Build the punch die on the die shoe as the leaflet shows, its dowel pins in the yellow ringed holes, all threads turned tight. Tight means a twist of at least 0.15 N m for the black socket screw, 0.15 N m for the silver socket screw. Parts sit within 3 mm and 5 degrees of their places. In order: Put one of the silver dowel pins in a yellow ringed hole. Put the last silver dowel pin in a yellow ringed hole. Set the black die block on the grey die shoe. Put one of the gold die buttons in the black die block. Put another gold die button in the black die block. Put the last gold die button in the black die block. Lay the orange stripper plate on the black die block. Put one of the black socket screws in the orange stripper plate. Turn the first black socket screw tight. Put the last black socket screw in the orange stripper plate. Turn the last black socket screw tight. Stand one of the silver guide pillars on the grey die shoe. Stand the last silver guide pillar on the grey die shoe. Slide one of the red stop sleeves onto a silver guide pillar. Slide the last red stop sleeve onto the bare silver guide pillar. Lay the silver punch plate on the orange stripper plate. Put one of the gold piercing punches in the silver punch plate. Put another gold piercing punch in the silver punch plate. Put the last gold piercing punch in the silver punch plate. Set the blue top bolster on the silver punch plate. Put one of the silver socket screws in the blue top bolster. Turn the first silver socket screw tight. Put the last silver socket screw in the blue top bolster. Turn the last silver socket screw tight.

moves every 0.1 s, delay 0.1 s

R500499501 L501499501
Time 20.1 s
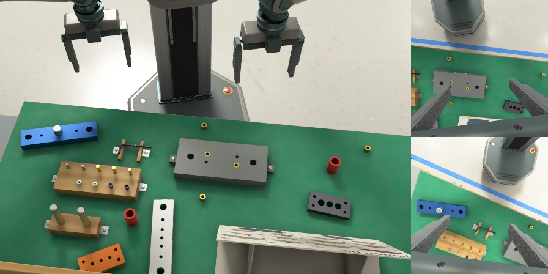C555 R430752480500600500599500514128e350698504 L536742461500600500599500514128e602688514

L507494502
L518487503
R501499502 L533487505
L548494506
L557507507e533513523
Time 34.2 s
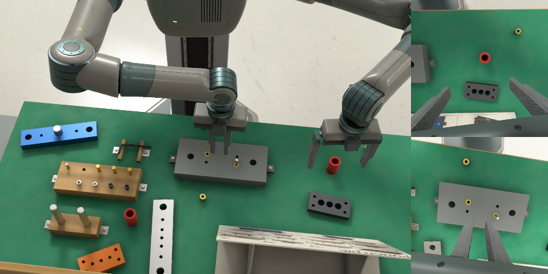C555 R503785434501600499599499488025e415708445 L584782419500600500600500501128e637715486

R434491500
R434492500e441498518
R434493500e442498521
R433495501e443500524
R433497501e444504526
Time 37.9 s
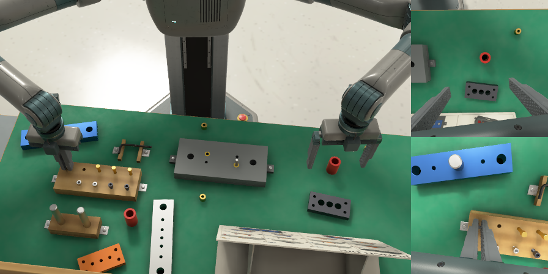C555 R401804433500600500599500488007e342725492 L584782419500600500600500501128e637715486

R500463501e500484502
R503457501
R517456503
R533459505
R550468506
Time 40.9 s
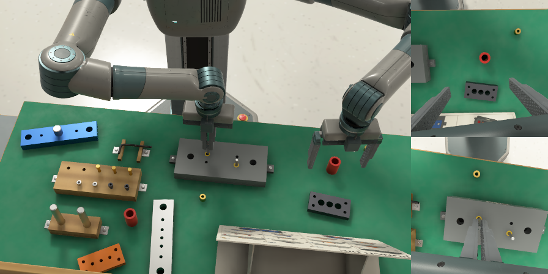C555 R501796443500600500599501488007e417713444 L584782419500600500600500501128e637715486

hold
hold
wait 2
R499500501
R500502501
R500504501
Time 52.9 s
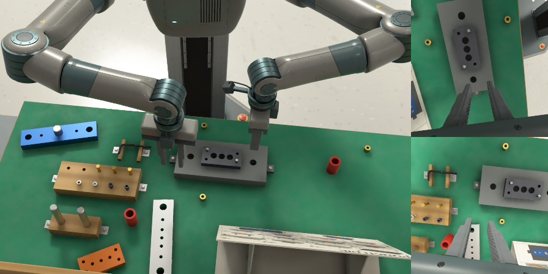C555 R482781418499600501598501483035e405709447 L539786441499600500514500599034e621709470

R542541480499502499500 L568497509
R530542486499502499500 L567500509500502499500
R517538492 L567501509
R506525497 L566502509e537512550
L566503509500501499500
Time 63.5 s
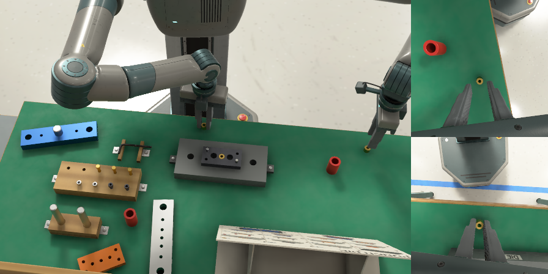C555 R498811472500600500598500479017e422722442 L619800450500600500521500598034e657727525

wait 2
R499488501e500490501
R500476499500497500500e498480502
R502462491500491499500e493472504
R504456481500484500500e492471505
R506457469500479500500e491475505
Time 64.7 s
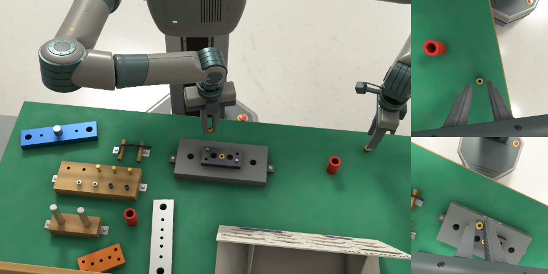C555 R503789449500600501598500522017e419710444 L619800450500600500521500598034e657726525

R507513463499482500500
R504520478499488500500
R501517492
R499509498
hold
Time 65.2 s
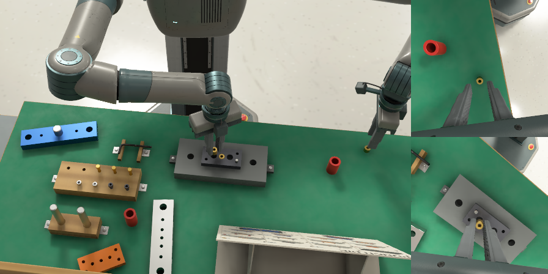C555 R505795439500600501592500539017e421715443 L619800450500600500521500598034e657727525

hold
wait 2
R499501501
R499504502
R499506502
R499507502
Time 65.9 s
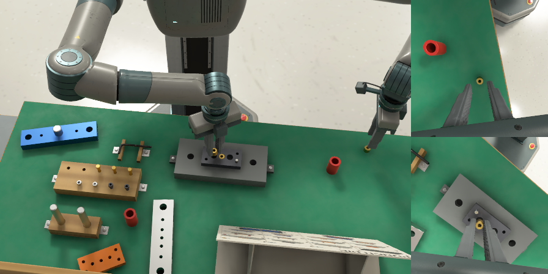C555 R505796439500600501592500539017e421716443 L619800450500600500521500598034e657727525

R499506501
R499506501
R499506501
R499506501
R499506501
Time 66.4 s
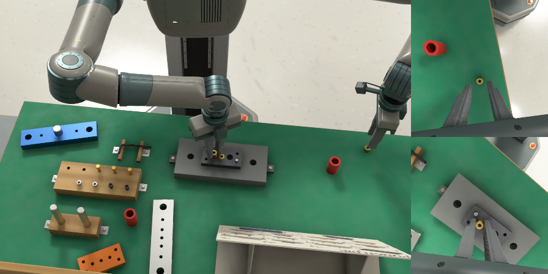C555 R505799439500600500592500539017e421718442 L619800450500600500521500598034e657727525

R499506501
hold
hold
hold
R499499501500500499511 L499515502
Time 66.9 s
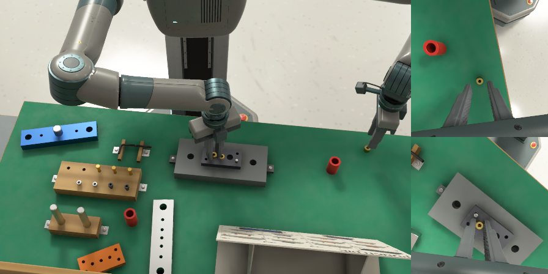C555 R505801439500600500592500539017e421719442 L619800450500600500521500598034e657727525

R499498501 L499530502
R499488501 L499534502
R498477500500501500500 L499525501499500500500
R492467493499506500500 L499513501
R483464485500512500540
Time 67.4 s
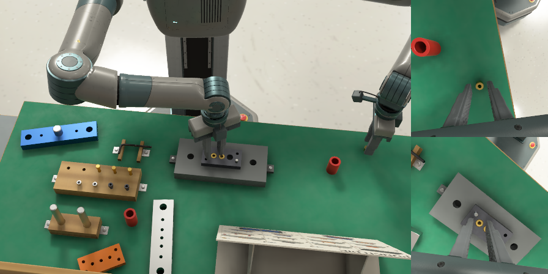C555 R504796439500600500593500537028e420716443 L619811450500600500521500598034e657729525

R473469475500518500540
R465478468500522500518 L498499501500500500466
R461486463500523500500e471492507
R459490461500524500500
R459493460500524500500 L500498501
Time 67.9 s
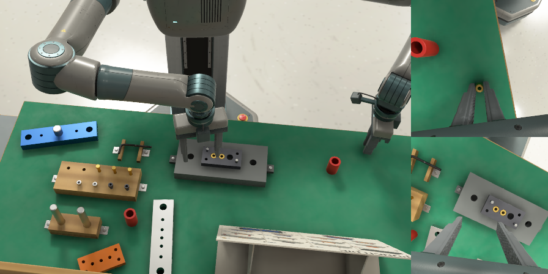C555 R492787427501600500599499511076e408711446 L619811450500600500521500598017e657729525

R459495460499524500500 L500498501
R458496460499524500500
R458498460499523501500
R458499460500523501500
R458501460500524500500
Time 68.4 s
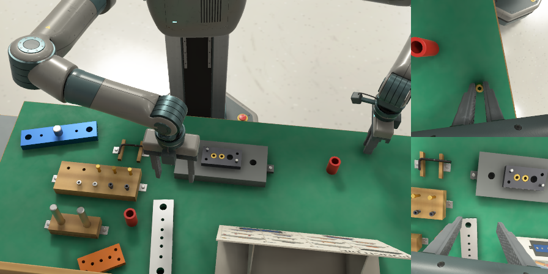C555 R475785410500600500597500476076e398712449 L619811450500600500521500598017e657729525

R458502460499524500500
R458503461499524500500e492502502
R459503461499523501500e496503501
R459504461499524500500e497506500
R459506460499524500500e501509498
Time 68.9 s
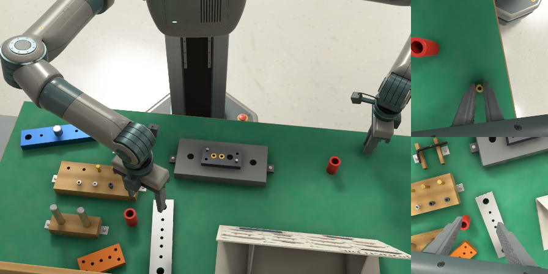C555 R458786393500600500583500445076e394713450 L619811450500600500521500598017e657729525

R458508460499524500500
R459510461499523501500
R459512462499524501500
R461516462499524501500
R463520465499523500500
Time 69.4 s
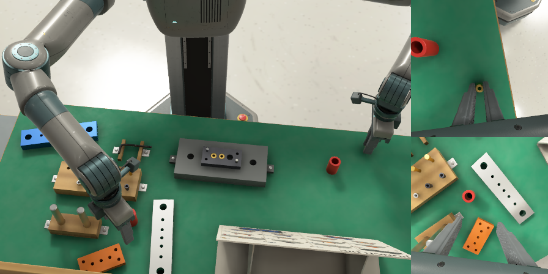C555 R439791374500600501556500417076e397718448 L619811450500600500521500598017e657729525

R471524472499520501500
R479523481499516501500
R489517490
hold
R498502500499501500500
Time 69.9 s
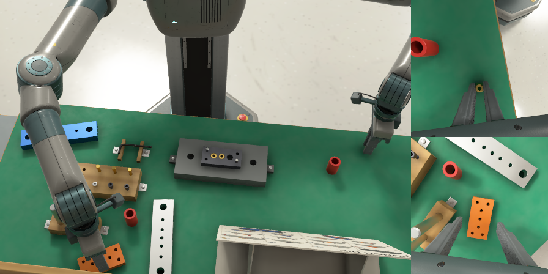C555 R431800366500600501537501407076e402724446 L619811450500600500521500598017e657729525

hold
hold
L498487500
L495474500
L482460499
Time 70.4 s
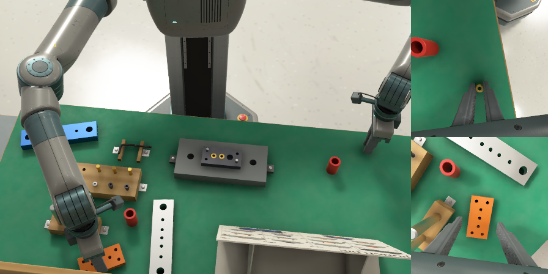C555 R431800366500600500537500407076e401725446 L618808450500600500521500598017e657729525

L466455497500501500500e494483480
L451459495
L440466493500502499500
L435474493
L432479492500502500500
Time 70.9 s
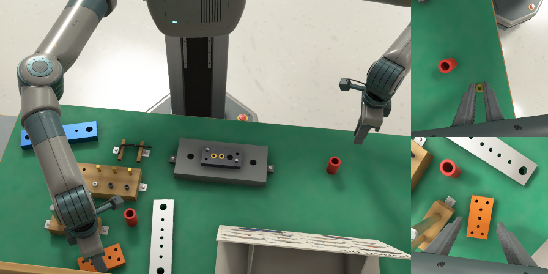C555 R431800366500600500537500407076e401725446 L602793448501600499522500597017e653722513

L431483493
L430486493500502501500e470482445
L429488493e466482444
L429490493500502501500e461481444
R499499502 L429492492
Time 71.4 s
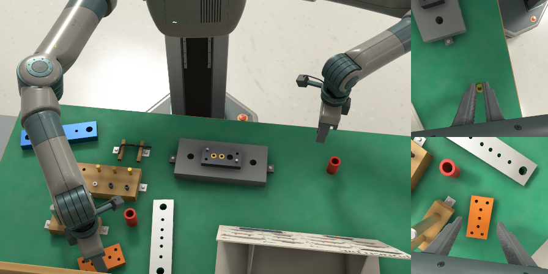C555 R431800366500600500537500407076e401724446 L573787444501600500525500597017e640714491

L429494493500502501500
L429495492
L429498493500502501500e446491449
L429501493e443492452
L430504493500502500500e442495455
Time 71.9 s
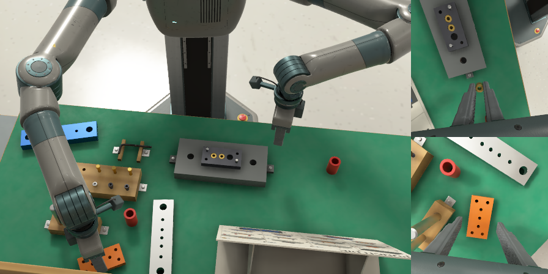C555 R431800366500600500537500407076e401724446 L543785441501600500527500596017e619709469

L431510493e440501458
L436516493499502501500e442507463
L453523495
L473525498499501501500
L490518500
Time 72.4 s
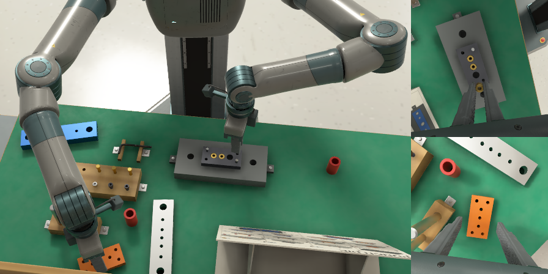C555 R430800366500600500537500407076e401724446 L517791438501600500529499596017e598711455

L498509501
hold
hold
hold
hold
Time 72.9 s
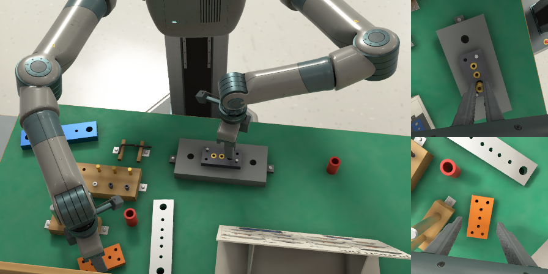C555 R430800366500600500537500407076e401724446 L516795438500600500529500596017e598712454

hold
L502500501
hold
hold
hold
hold
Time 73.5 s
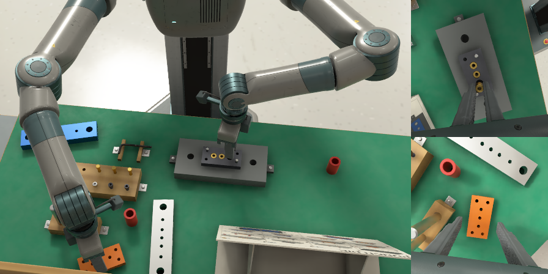C555 R430800366500600500537500407076e401724446 L516795438500600500529500596017e598713454

L500500502
L500503502
L500505502
L500506502
L499506502
L499507501
L500507501
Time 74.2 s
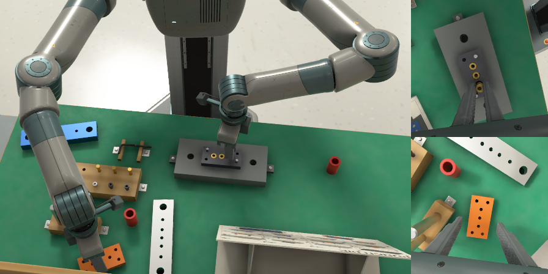C555 R430800366500600500537500407076e401724446 L516798438500600500529500596017e598714454

L500507501
L501506501
L500506501
hold
L500502501
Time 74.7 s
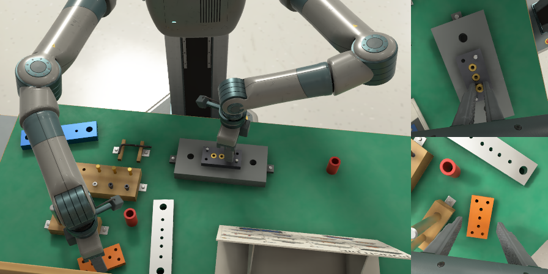C555 R430800366500600500537500407076e401724446 L516801438500600500529500596017e598716454

hold
hold
hold
R501514502 L500499501500500500511
R502529502 L500497501
R502537502 L500489501
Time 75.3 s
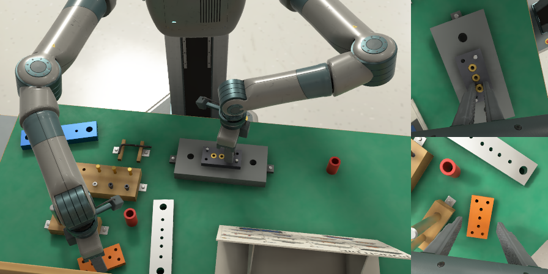C555 R431802366500600500537500407076e401726446 L516801438500600500529500596028e597716453

R502532501 L502477501
R501518501 L508463504
L517453507e516473514
R500500502 L530453511e530474522
R500499502499500500460 L543459515e540479529
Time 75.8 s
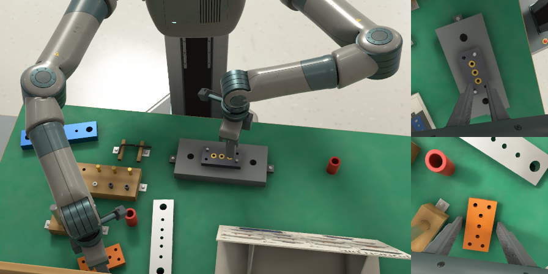C555 R431812366500600500537500407076e402731446 L519789439500600500529500596028e603708458

R500499502499500500460 L553469518e547488534
R501499501500500500460 L559475519e552495539
R501499501500500500490 L561481520e553499543
R501499501500500500490 L562485520
R500499501500500500490 L563489521
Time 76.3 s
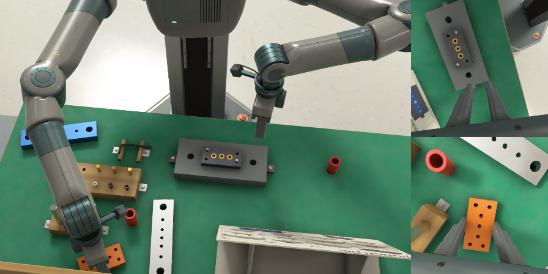C555 R431812366500600500537500407056e402731446 L545776447500600499529501596028e625705475

L563492520
L563496521
L563500521e541517554
L562505521e538518556
R500499502 L560510520e533520555
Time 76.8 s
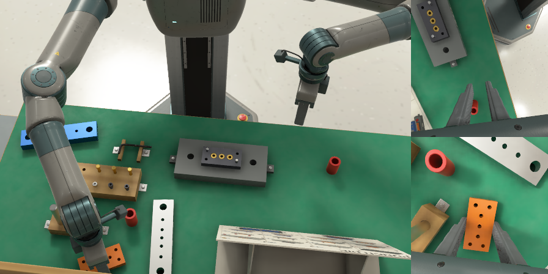C555 R431812366500600500537500407056e402731446 L569775454500600499529501596028e645711499

L548517516
L534520512
L518516507
hold
hold
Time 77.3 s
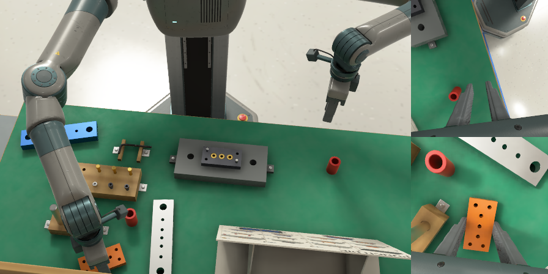C555 R431812366500600500537500407056e402731446 L586782459500600500529500596028e652718512

hold
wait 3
L498499501
hold
hold
hold
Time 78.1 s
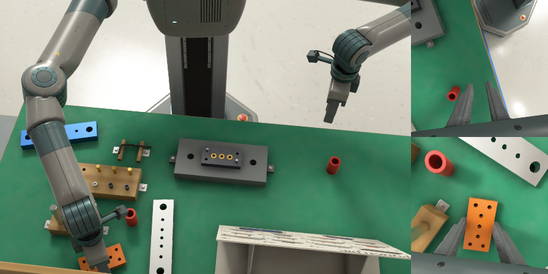C555 R431812366500600500537500407056e402731446 L586782459500600500529500596028e652718512

R499487502
R501475504500501500500 L499498501
R510460511500503500500 L499498501
R521453521500506500500
R532455532500508499500
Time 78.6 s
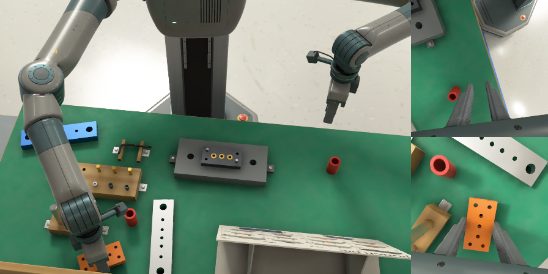C555 R433805367499600500535500406056e399725447 L585782459500600500529500596028e652718512

R539462539500508499500
R544470543500508499500e493476505
R546476544500508500500e500477503
R548480546501508500500
R548483547501508499500
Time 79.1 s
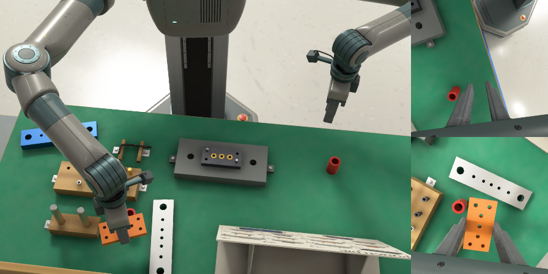C555 R450792383499600499524499403056e396714449 L585782459500600500529500596028e652718512

R549485547501508499500
R548488547501509499500
R549489547500509499500
R548491547500508500500
R549492547500508500500e525488495
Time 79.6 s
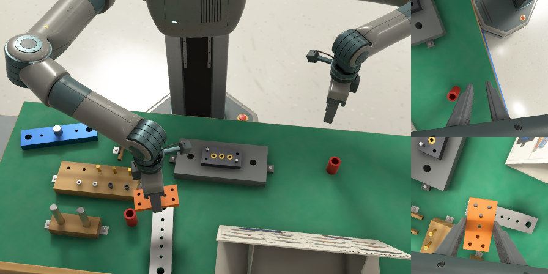C555 R471787402500600499511499401056e400709448 L586782459500600500529500596028e652718512

R549493547501508500500e529488495
R549495547501508499500e531489495
R548497547501508499500e533491495
R548500546500508499500
R548502546500508499500
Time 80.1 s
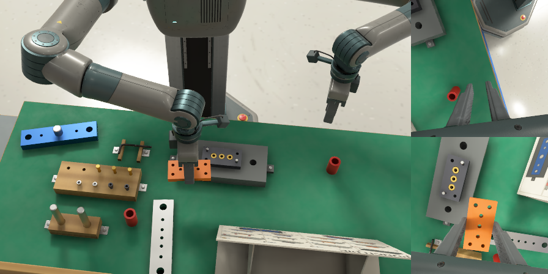C555 R494786423500600500498500400056e413704446 L586782459500600500529500596028e652718512

R546509545500508500500
R542515542500508500500
R530521531500506500500
R517522519
R506515508
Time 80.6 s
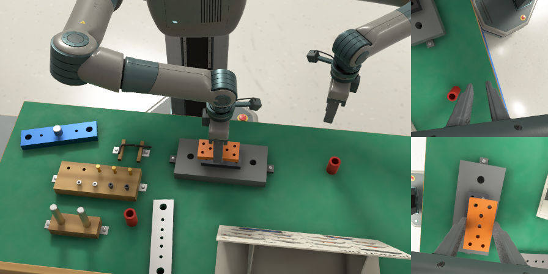C555 R510793438500600499488499401056e428706444 L586782459500600500529500596028e652718511

R500507503500501499500
hold
hold
hold
hold
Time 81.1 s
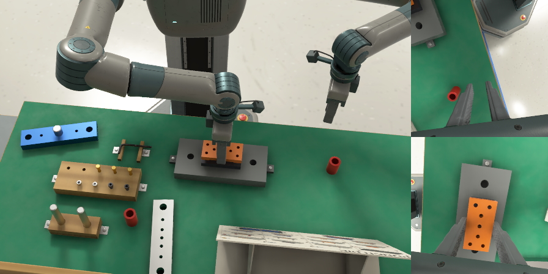C555 R511796439500600500487500401056e428707444 L586782459500600500529500596028e652718512

R499498501
R499500501500499501500
R498503501
R498504501
R499505501500500500500
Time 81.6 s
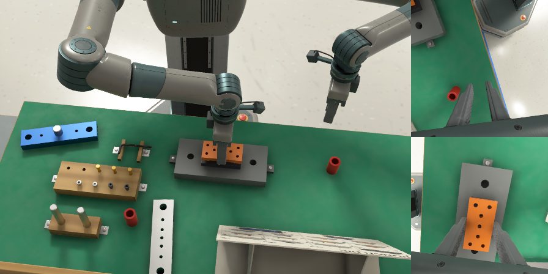C555 R511797439499600500488500401056e429708444 L586782459500600500529500596028e652718512

R499504501
R499505501
R499505501
R499505501
R499503502
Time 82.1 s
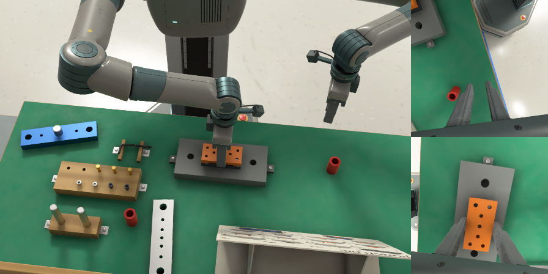C555 R510800438499600500488500401056e429710443 L586782459500600500529500596028e652718511

hold
hold
R499501501500500500511
R499498501
R500488501
R499476501500499500500
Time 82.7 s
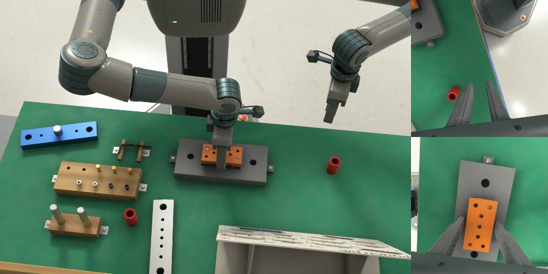C555 R511800438499600500488500401067e429710443 L586782459500600500529500596028e652718511

R493467499500495500500e492482504
R485463496500489500460e485481505
R474466492500484500460e474484506
R465473489500480500477e466490506
R458481487500478500500e461496506
